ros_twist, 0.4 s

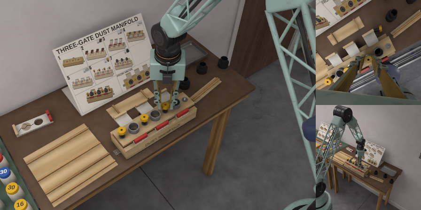R 701 31 135, 0 0 -100, -62 -78 0, 33. Camera 69 573 1117, 50 -40 -77, -61 -79 1

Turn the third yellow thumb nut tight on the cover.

twist: {linear: {x: 0.001, y: 0.000, z: 0.001}, angular: {x: 0.00, y: 0.00, z: -0.51}}
gripper: {position: 0.022}
